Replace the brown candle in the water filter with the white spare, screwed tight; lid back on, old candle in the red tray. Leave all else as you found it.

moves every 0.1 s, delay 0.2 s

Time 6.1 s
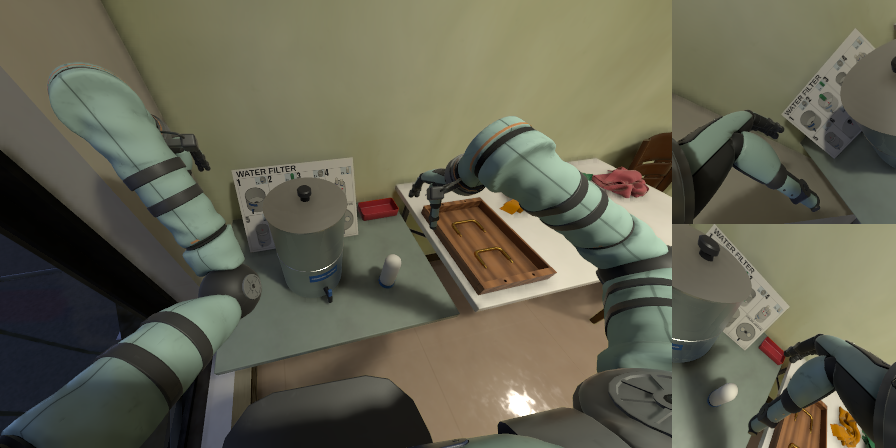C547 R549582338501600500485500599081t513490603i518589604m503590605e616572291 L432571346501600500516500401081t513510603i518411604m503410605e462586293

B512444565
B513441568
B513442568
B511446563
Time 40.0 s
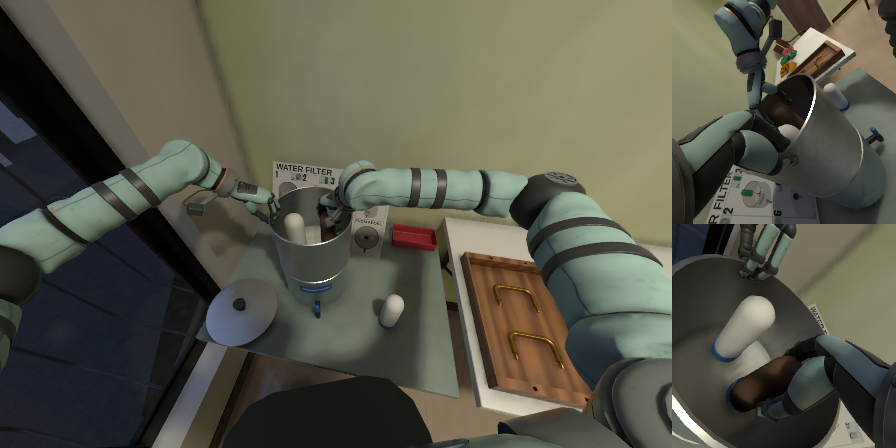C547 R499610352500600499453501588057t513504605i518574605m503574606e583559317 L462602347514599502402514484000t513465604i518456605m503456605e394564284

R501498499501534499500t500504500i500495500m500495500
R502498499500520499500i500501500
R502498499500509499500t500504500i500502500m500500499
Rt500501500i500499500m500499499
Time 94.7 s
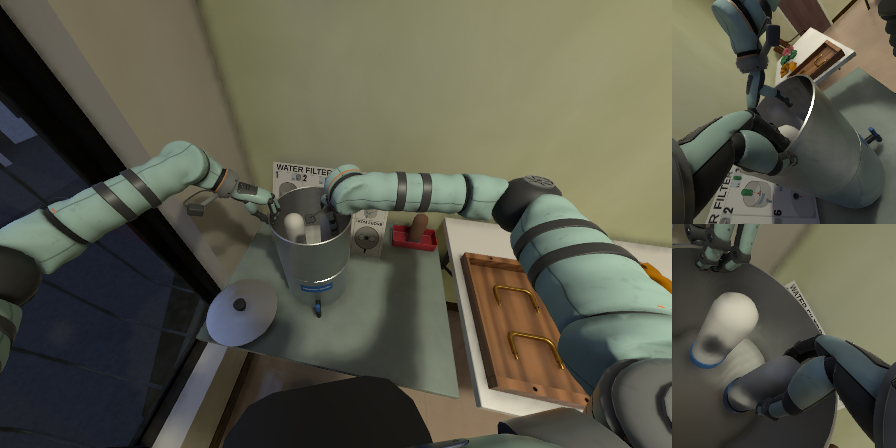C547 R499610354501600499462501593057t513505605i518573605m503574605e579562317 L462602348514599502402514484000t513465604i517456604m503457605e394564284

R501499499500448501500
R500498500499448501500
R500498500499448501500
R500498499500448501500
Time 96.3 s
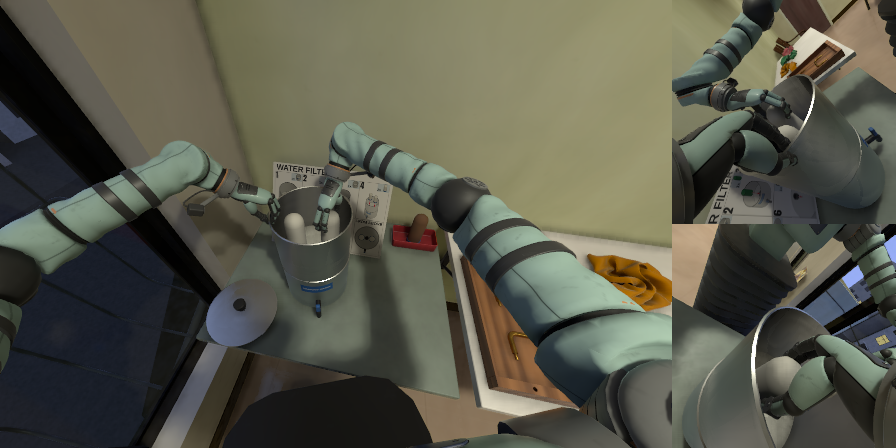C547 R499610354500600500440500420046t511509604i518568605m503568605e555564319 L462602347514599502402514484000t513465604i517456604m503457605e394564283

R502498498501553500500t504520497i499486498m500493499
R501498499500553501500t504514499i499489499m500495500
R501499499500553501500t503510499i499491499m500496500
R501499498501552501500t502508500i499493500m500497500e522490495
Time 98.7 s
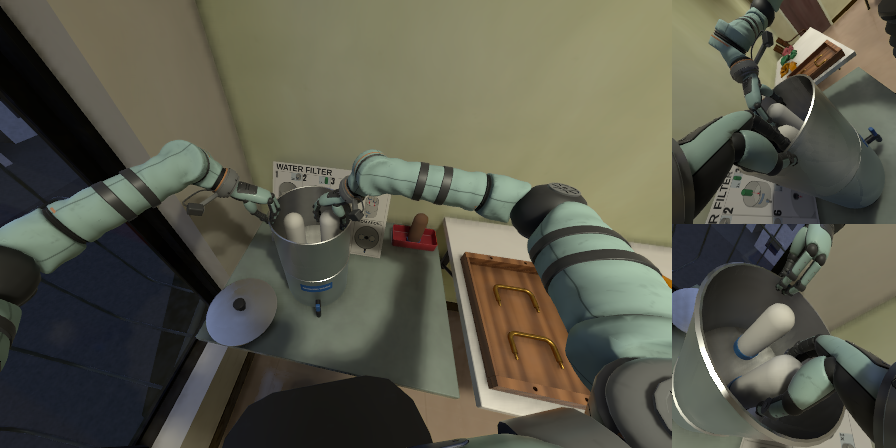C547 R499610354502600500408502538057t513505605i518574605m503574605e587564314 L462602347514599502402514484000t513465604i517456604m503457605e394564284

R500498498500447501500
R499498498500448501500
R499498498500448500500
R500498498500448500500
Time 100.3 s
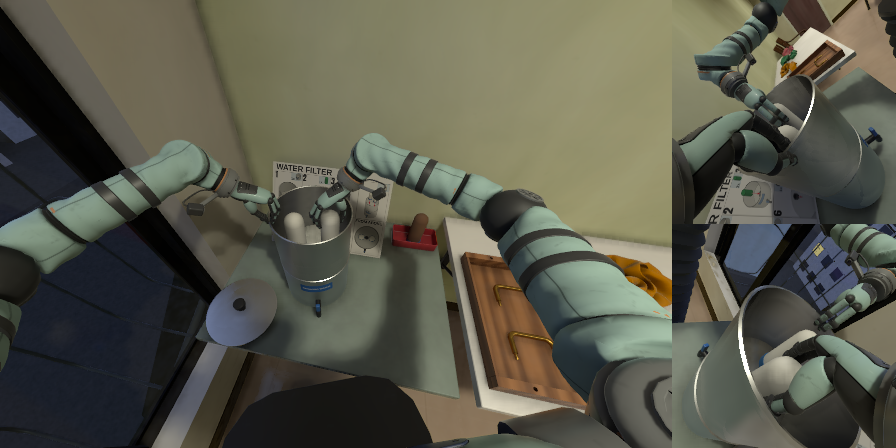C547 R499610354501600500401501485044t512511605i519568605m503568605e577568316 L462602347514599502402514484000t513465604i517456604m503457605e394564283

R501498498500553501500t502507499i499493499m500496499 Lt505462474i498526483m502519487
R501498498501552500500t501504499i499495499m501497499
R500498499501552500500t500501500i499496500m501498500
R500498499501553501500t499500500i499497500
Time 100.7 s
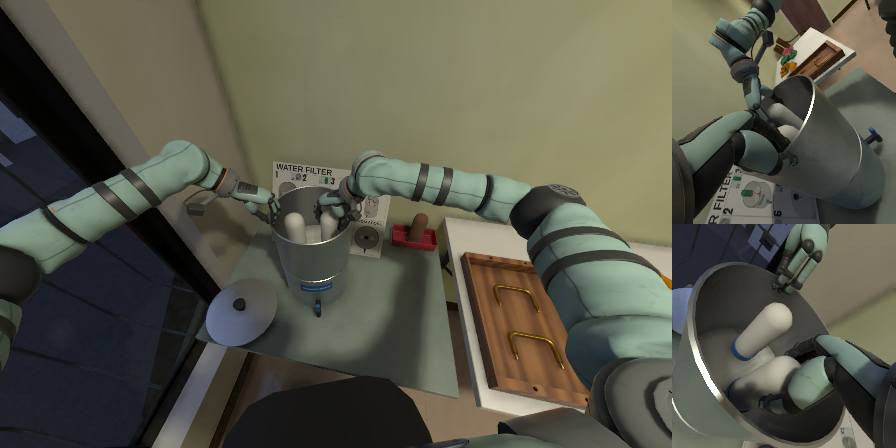C547 R499610354501600499419501559046t514510605i518570605m503569605e587564314 L462602347514599502402514484000t513465604i517456605m503457605e394564284

R500498499501553500500t499500500i499498500m500499500
R500498499501553500500t500504500i500496500m500498500
R499498499501544500500t501502500i500498500m500499500
R499498499501529500500t501501500i500501500m500501500
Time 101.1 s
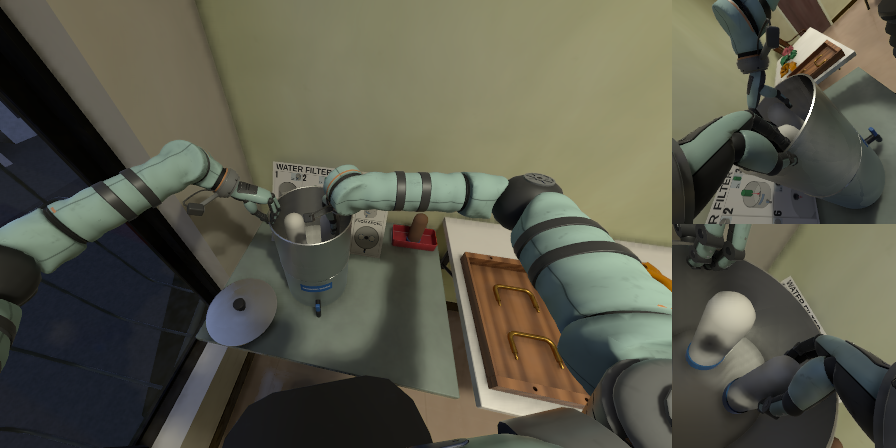C547 R499610354500600499486501599049t513507605i517569605m504568605e578561317 L462602347513599502402514484000t513465604i518456604m503457605e394564284

R500498499500516499500t501500500i500502500m500502500
Rt501499500i500503500m500503500
Rt501498500i500503500m500503500
R501498498t501497500i500503500m500503500
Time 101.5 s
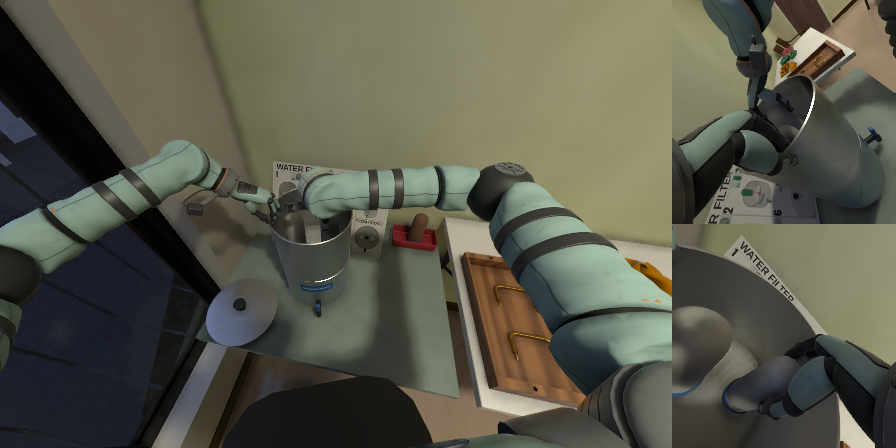C547 R499610354500600500524500597050t513507605i518570605m504569605e568558320 L462602347514599502402514484000t513465604i518456604m503457605e394564284

Rm500504500
R500498499500497500500t500499500
R500498499500490500500i500501500
R500499499500477501500
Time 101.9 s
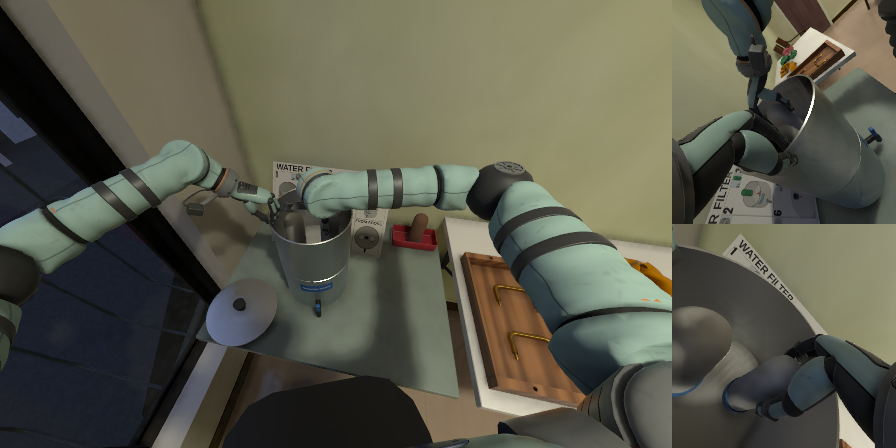C547 R499610354500600500524500597056t513504605i518573605m504573605e567558320 L462602347514599502402514484000t513465604i518456604m503457605e394564284

R501500498500462501500
R502499498500452500500
R502498499500448500500
R502498499500447501500
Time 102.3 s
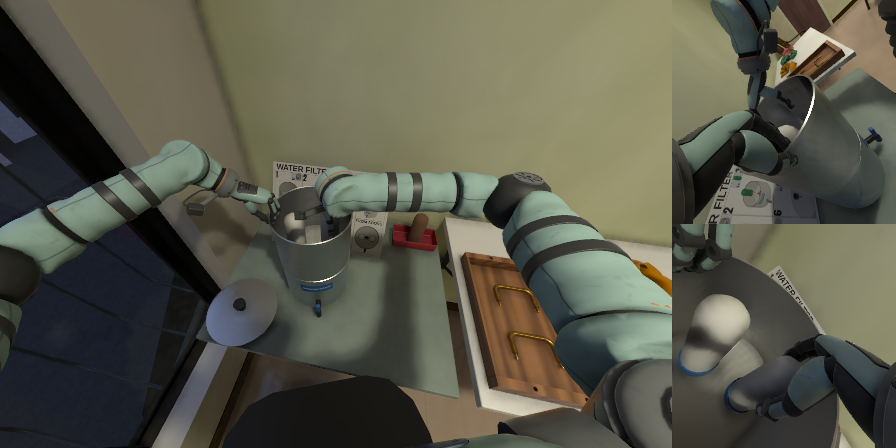C547 R499610354501600499481501598057t513504605i518574605m504574605e575561318 L462602347514599502402514484000t513465604i518456604m503457605e394564284

R501499499500448501500
R501499500500448501500
R501498500500448501500
R500498499499448501500
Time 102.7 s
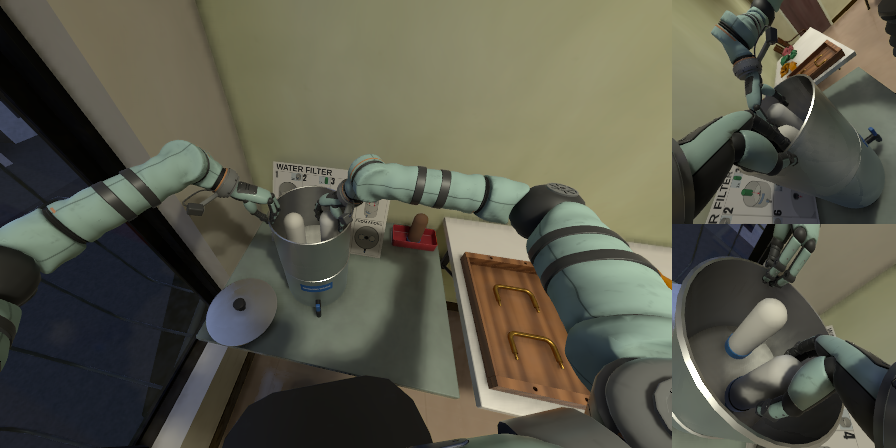C547 R499611354502600500417501555057t513504605i518574605m504574605e586564315 L461602347514599502402514484000t513465604i518456604m503457605e394564284

R500498499499448501500
R500498499500448501500
R500498498500448501500
R499498498500447500500
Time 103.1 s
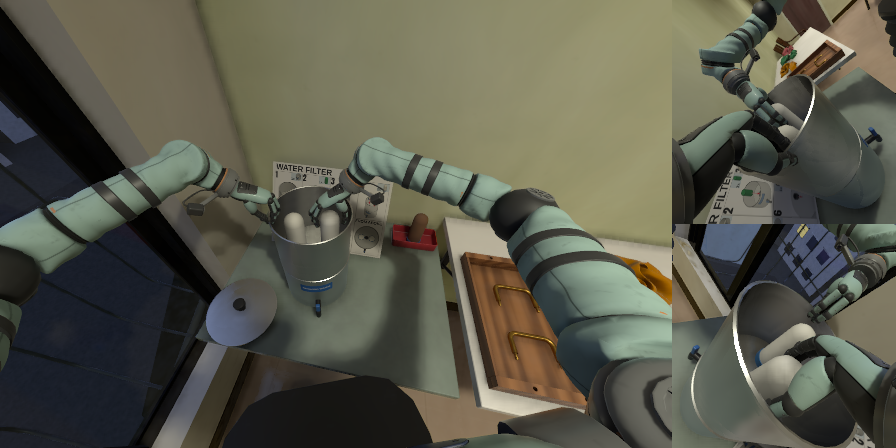C547 R499610354501600499402500480057t513504605i518574605m504574605e580567316 L462602347513599502402514484000t513465604i518456604m503457605e394564284

R499498498501448499500
R500498498501456499500t499505500i500496500m500495500
R501498498501470499500
Rt500505500i500496500m500495500
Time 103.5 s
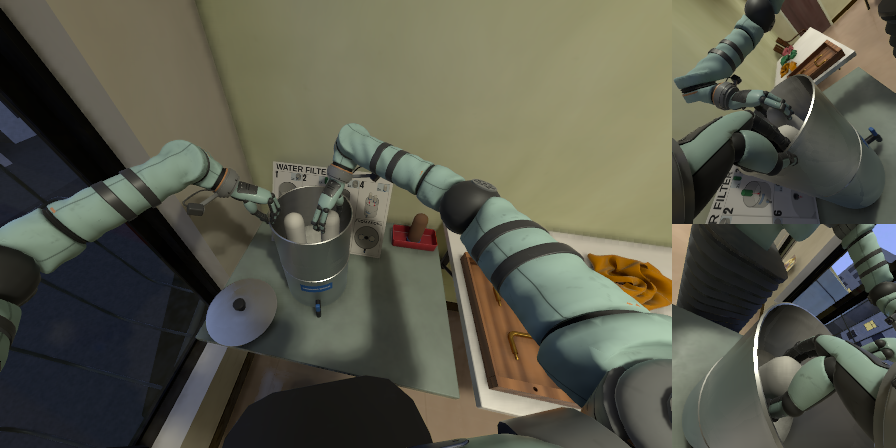C547 R499610354499600499444499417057t513504605i518574605m504574605e559566319 L462602347514599502402514484000t513465604i518456604m503457605e394564283

R502498498501504499500t500505500m500499500
R502498498500522499500t501519498i500488499m500495499
R502498499500539499500t503535491i499478496m500489497
R502499498500549500500t505538489i499476495m500487497
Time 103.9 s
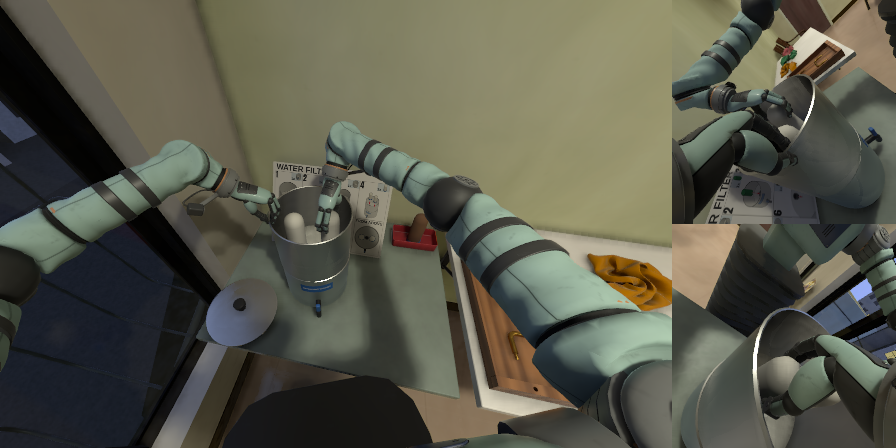C547 R499610354500600500452500412049t512508605i518570606m504570606e551564319 L462602347514599502402514484000t513465604i518456604m503457605e394564283

R502499498501552501500t504533491i499478495
R501498499501553501500t504524495i499483498m500491499
R501498499500553501500t503517497i499488498m500493499
R501499499500553501500t502512498i499491499m500495499e531496492
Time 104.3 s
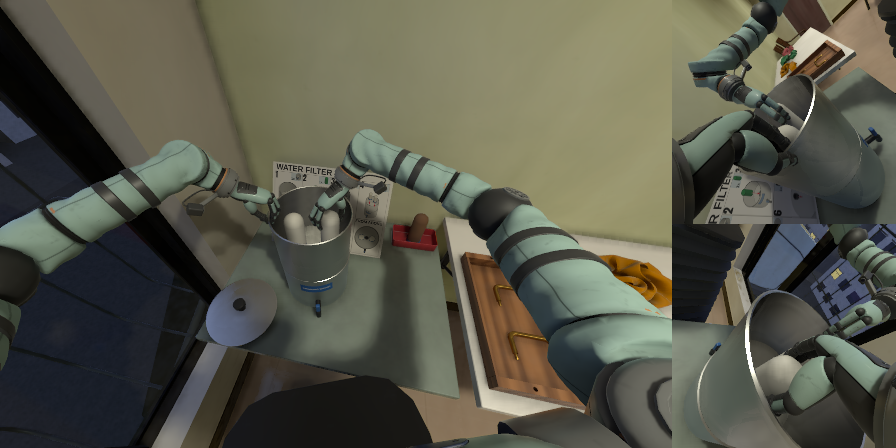C547 R499610354501600500406501465045t512511605i518569605m503569605e572568317 L462602347514599502402514484000t513465604i518456604m503457605e394564283

R501499498500553500500t502509499i499493499m501496499
R500498498500552500500t501507500i499494500m501497500
R500498498501552501500t501505500i500495500m500497500
R500499499501552501500t500505500i500496500m500498500
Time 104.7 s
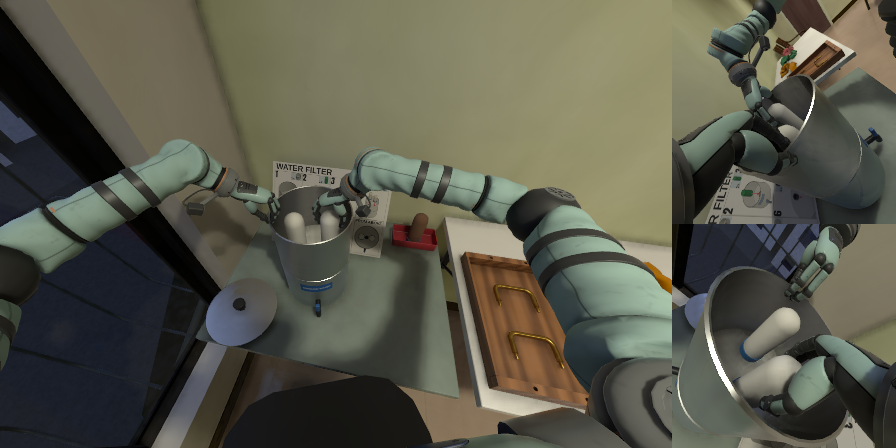C547 R499610354501600499410502543047t513510604i518570605m503569605e586566314 L462602347514599502402514484000t513465604i518456604m503457605e394564284

R500499499501552500500
R500498499500553500500t500509499i499494499m500497499
R500498499500553500500t501511498i499492499m500496499
R500498499501544500500t501506500i499496500m500498500
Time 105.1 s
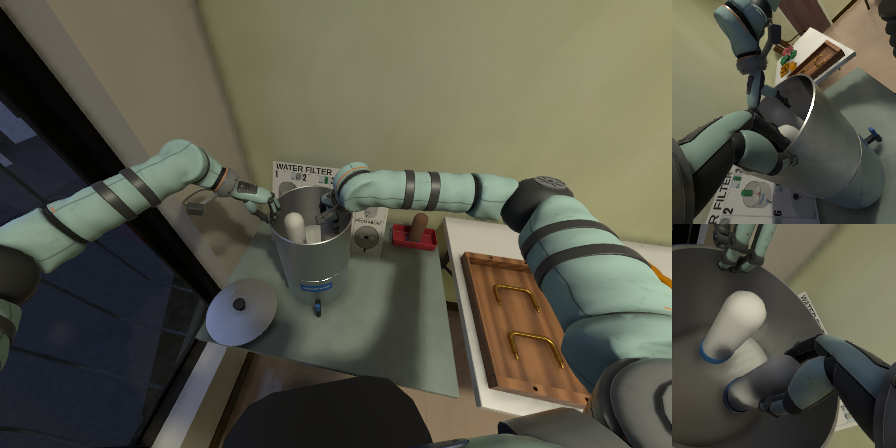C547 R499610354500600499466501594048t513509605i518570605m503569605e582562316 L462602347514599502402514484000t513465604i518456604m503457605e394564284

R500498499501529499500t500500501i500501500m500501500
R500498499t500499500i500502500m500502500
R500498499500496500500t500499500i500502500m500503500
R500499498500479500500t501498500i500503500m500503500
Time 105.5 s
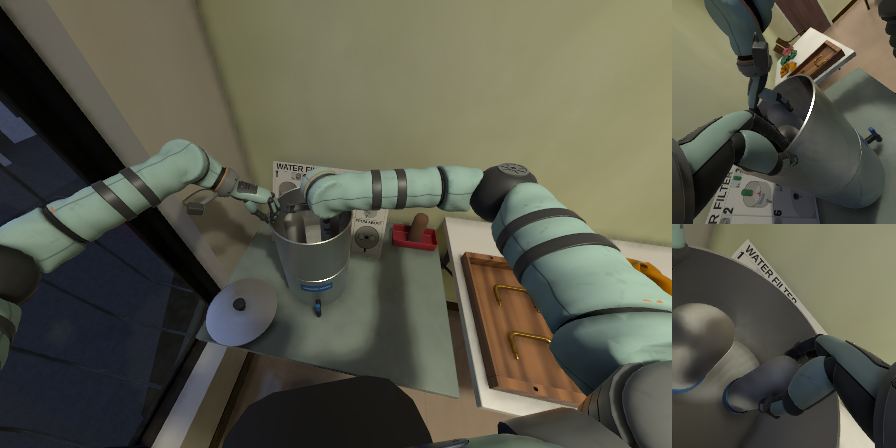C547 R499610354500600500521500598049t512508605i518570605m503569605e569558320 L462602347514599502402514484000t513465604i518456604m503457605e394564284

R501499498500462500500t501497500i500503500m500503500
R502498499500451501500m500503500
R502498499500448501500t500498500
R502499499500448501500
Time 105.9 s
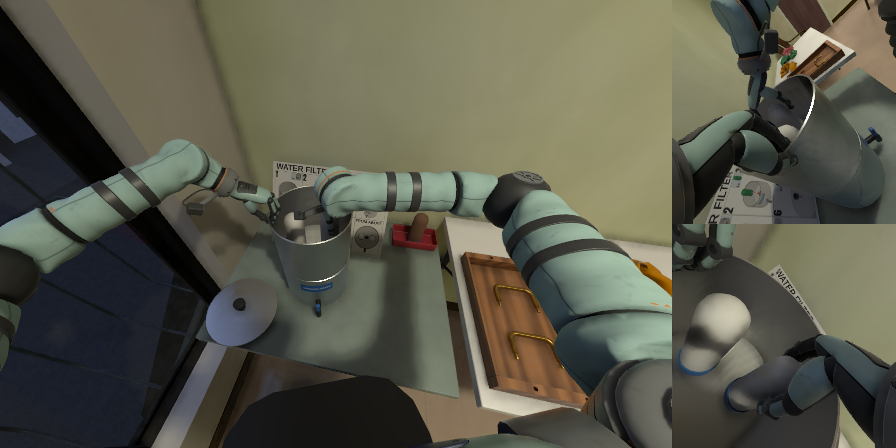C547 R499610354501600499481501598055t513506605i518573605m503573605e575561318 L462602347514599502402514484000t513465604i518456604m503457605e394564284

R501499499500448501500
R501498499500447501500
R500497500500448501500
R500498500500448501500
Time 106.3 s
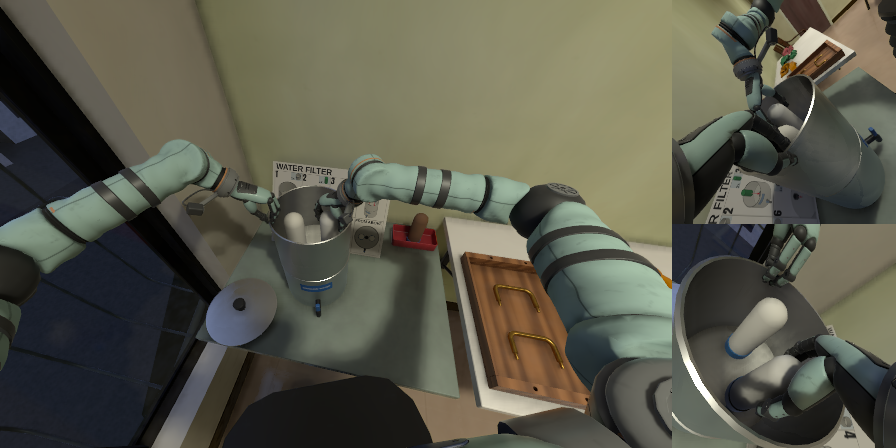C547 R499611353502600500417502556057t513504605i518574605m503574605e586564314 L462602347514599502402514484000t513465604i518456604m503457605e394564284

R500498499500448501500
R499498499500447501500
R499498499500447500500
R499498498500448500500
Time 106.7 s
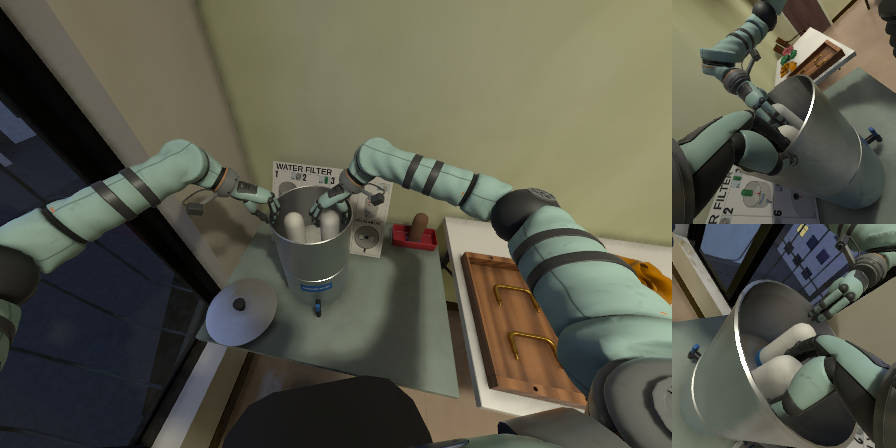C547 R499610354501600500402501480057t513504605i518574605m503574605e581567316 L462602347513599502402514484000t513465604i518456604m503457605e394564284

R499498498500448500500
R500498498500456499500t500504500i500494500m500494500
R501498498501470499500t500510500i500489500m500489500
Rt500511500i500494500
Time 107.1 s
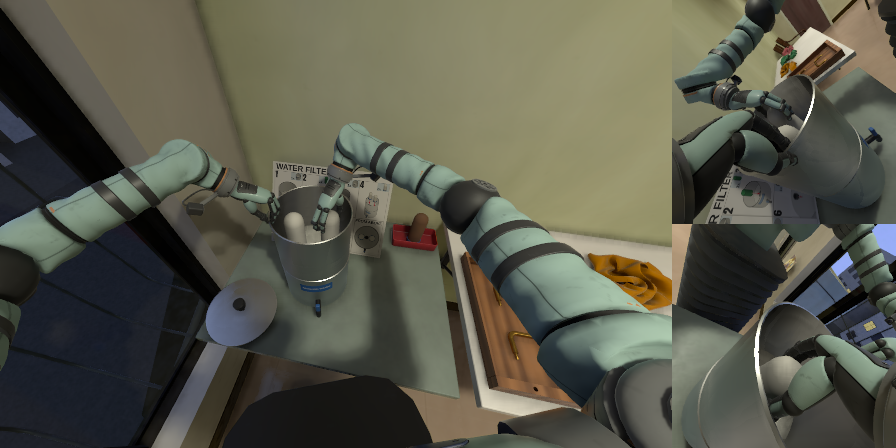C547 R499610354499600499444499417057t513504605i518574605m503574605e559566319 L462602347514599502402514484000t513465604i518456604m503457605e394564283

R502498498501504499500t500504500i499500500m500498500
R502498498500520499500t500516498i499489499m500495499e519511499
R502498499500534499500t503534491i499477495m501489497
R502498499501535500500t506546483i499468491m501483495
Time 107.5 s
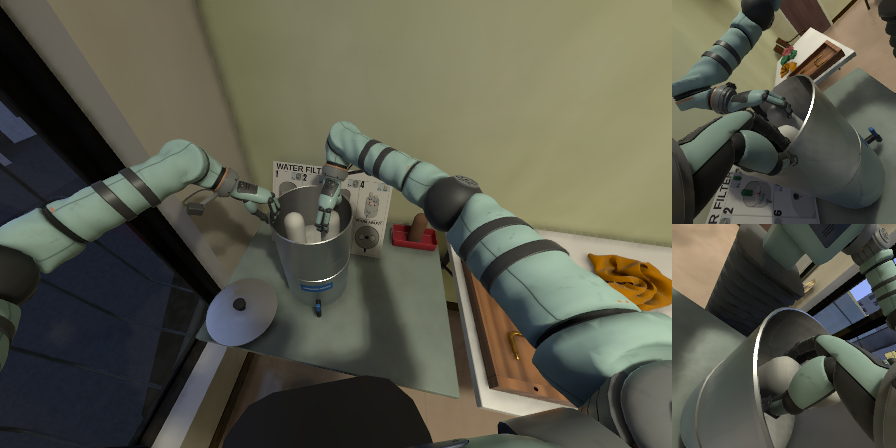C547 R499610354500600500453500412048t512508605i518569605m503568606e551564319 L462602347514599502402514484000t513465604i518456604m503457605e394564283

R502498498501526501500
R501498498500516501500t509546481i499466489m500480494
R500498499
Rt511542484i498470491m500481495
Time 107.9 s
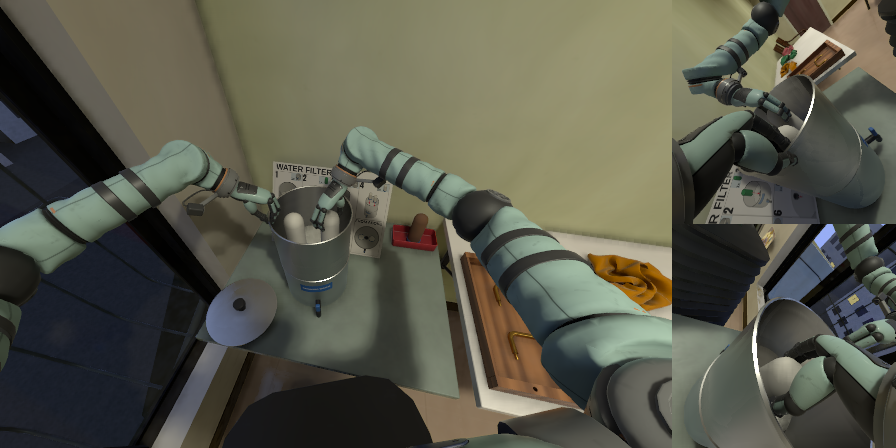C547 R499611354500600500420500440044t508511605i518567605m504568605e565570318 L461602347513599502402514484000t513465604i518456604m503457605e394564283

Rt509535489i494475493m500486496
Rt508528493i493480495m500489497
R501498499500505500500t509520496i495485497m500492498
R501498499500512499500t510512499i496490499m500494499
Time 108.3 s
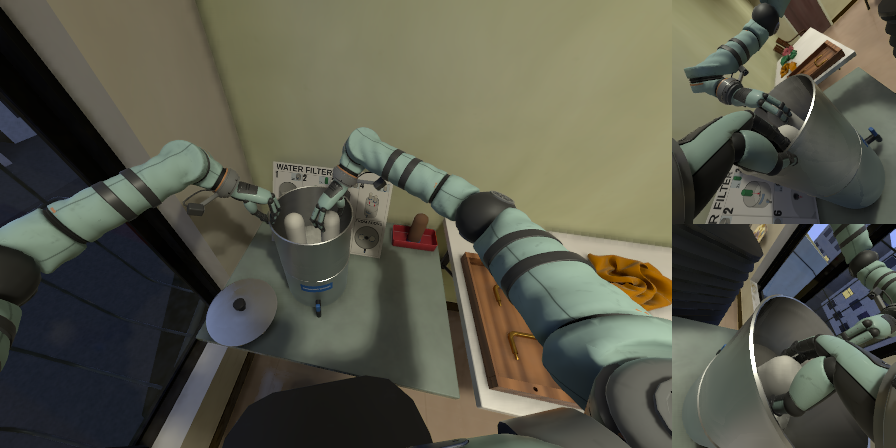C547 R499610354500600500418500442044t510510604i521567605m504567605e567570318 L462602347514599502402514484000t513465604i518456604m503457605e394564283

R501498499500517500500t509511499i497491499
R502498499500519500500t509519498i497487498m500492499
R501498500501515500500t507531492i498479495m500488497
R501498500t506545483i498470490m500482494
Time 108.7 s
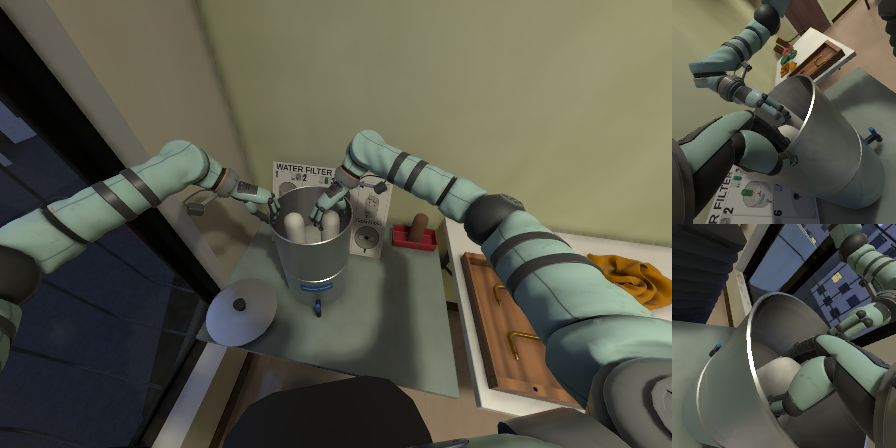C547 R499610353500600499410500457046t513509604i519567605m503568606e571571317 L462602347514599502402514484000t513465604i518456604m503457605e394564284

Rt506547481i498469490m500480494
Rm501480494
Rt506545481
R500498500500506500500t505540486i500473492m502483495
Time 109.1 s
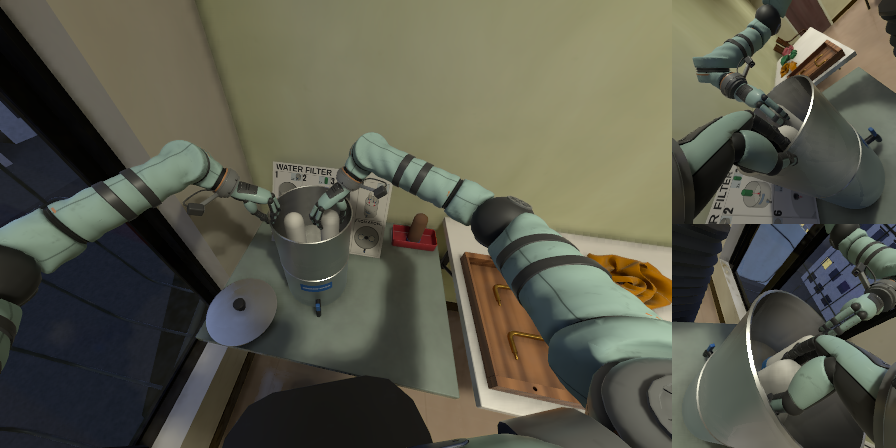C547 R499610354500600500406500465043t514511605i517566605m502568605e574572316 L462602348514599502402514484000t513465604i518456605m503457605e394564284

R500498500500513500500t505533490i500477494m501486496
R500498500500517500500t504525494i499483496m501489497
R500498500500519500500t505518497i497487498m500491498
R500498500500516501500t506515498i497490498m500492498
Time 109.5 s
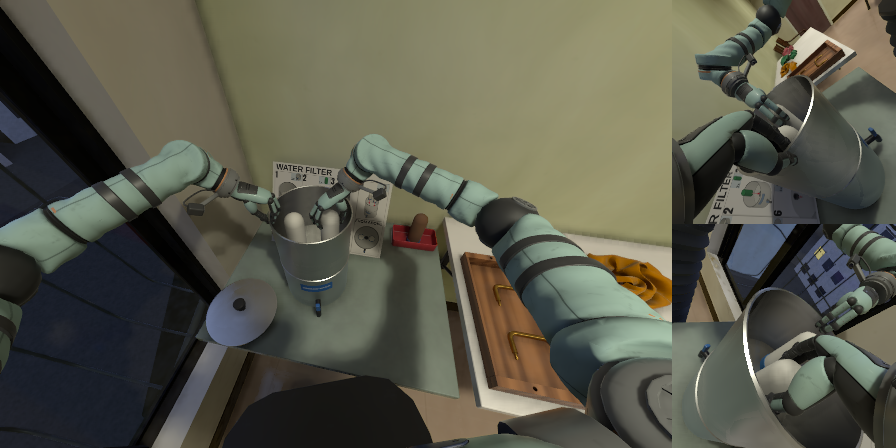C547 R499610354500600500403500476044t513511605i519566605m503568605e576572316 L462602348514599502402514484000t513465604i518456605m503457605e394564284

R501498501t509515498i497491499m499491498
Rt505520496i498488498m500488497
Rt501528493i499482496m500484496
Rt500533489i499478493m501482495
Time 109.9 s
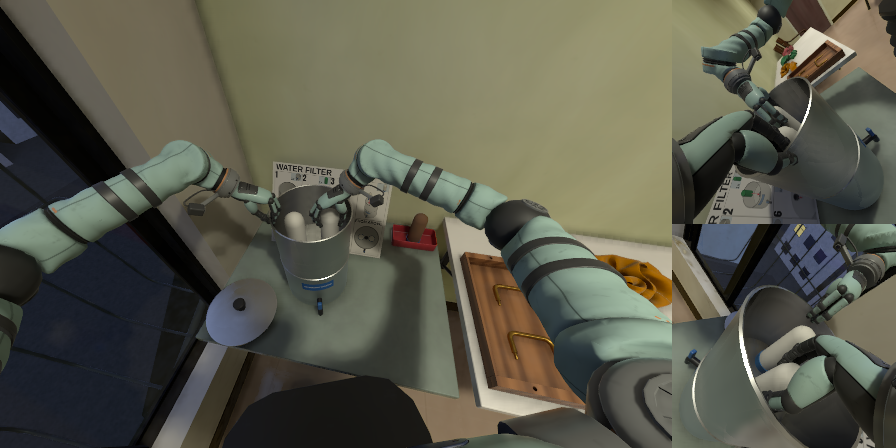C547 R499610354500600500400500492039t518514604i518563605m503568605e580572315 L462602348514599502402514484000t513465604i518455605m503457605e394564284

R501498500500505500500t500533489i499478493m501481495
R501498500500512500500t499530490i499480494m501482495
R501498500501517499500t499526493i499483496m501484496
R501498501501519499500t501520495i499488497m500488497
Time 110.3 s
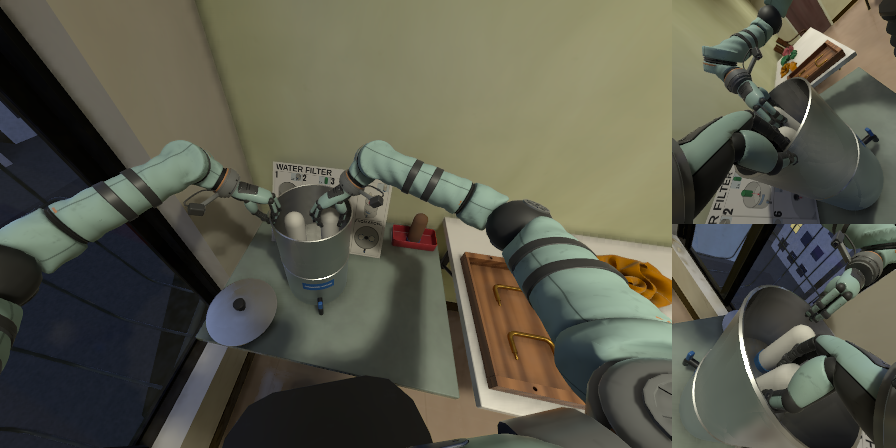C547 R499611353499600499400499497037t516515604i518562605m503568605e580572315 L462602348514599502402514484000t513464604i518455605m503457605e394564284

R501498501500515500500t500510498i499494499m500490498
Rt497500500i500499500m500492499
Rt496495501i500502500m500493499
Rt496493501i500504500m500494499
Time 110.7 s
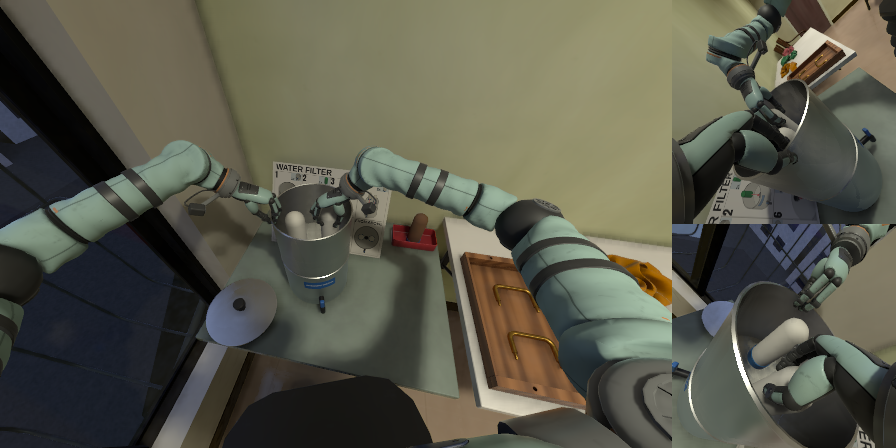C547 R498610353500600500402500519028t517523603i517558605m504569605e584571314 L462602348514599502402514484000t514464604i518454605m503457605e394564284

R502499500501501500500t496493501i500505500m500494499
Rt497494500m500494499
Rt499501500i500498500m499493499
Rt500502500i500498500m499494499
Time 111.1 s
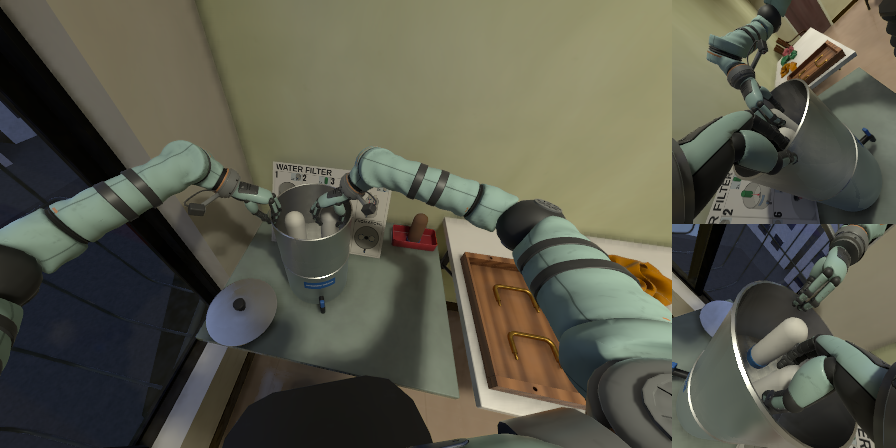C547 R498610353499600500402499519038t513516604i518563605m505570606e584571314 L462602347514599502402514484000t514464604i518454605m503457605e394564284

Rt500497500i500504500m499498499
Rt500490500i500510500m499503499
Rt500488500i500512500m499504499
R501498500i500508500m499503500
Rm499502500
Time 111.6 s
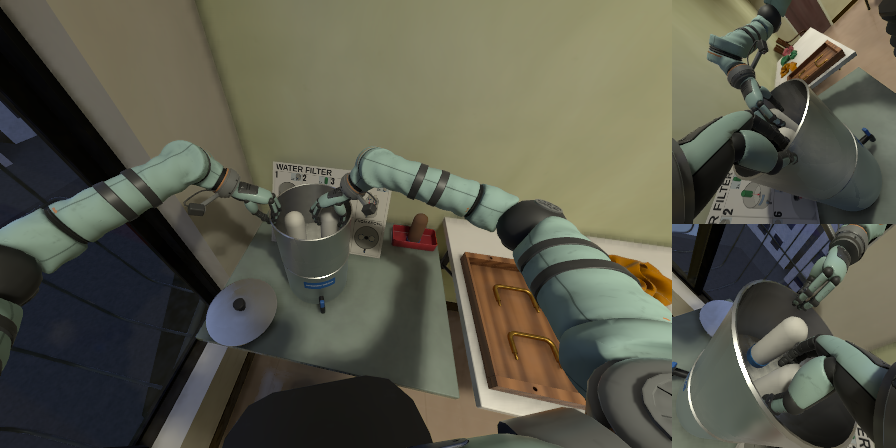C547 R499610354499600500402499519048t513510605i518569605m504573605e584571314 L462602347514599502402514484000t514464604i518454605m503457605e394564284

hold
Rm499500500
hold
Rm500499500
R500499499500501500500
R500499499500503500500
